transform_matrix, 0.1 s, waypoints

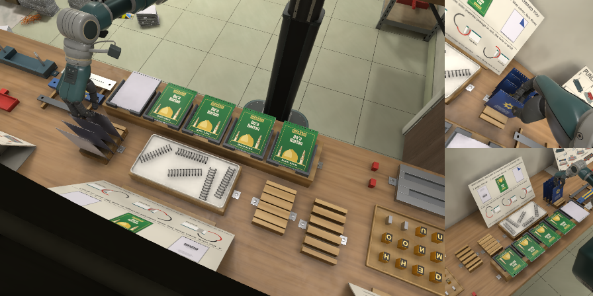R 613 -440 157, -3 0 -100, 100 0 -3, 10, tips 15 34 124, 24 59 125, 7 60 125, -10 41 66, -21 39 60. Base. Camera 935 83 817, -46 -18 -87, -38 93 1
matrix: -0.003 1.000 -0.030 0.613 1.000 0.002 -0.003 -0.440 -0.003 -0.030 -1.000 0.157; gripper: 0.010; thumb: 0.015 0.034 0.124; index: 0.024 0.059 0.125; middle: 0.007 0.060 0.125; ring: -0.010 0.041 0.066; little: -0.021 0.039 0.060
base: 0.000 0.000 0.000

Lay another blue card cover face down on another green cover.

matrix: -0.004 0.999 -0.033 0.613 1.000 0.004 -0.016 -0.440 -0.016 -0.033 -0.999 0.157; gripper: 0.000; thumb: 0.015 0.040 0.124; index: 0.024 0.053 0.125; middle: 0.007 0.052 0.125; ring: -0.010 0.041 0.065
base: 0.000 0.000 0.001
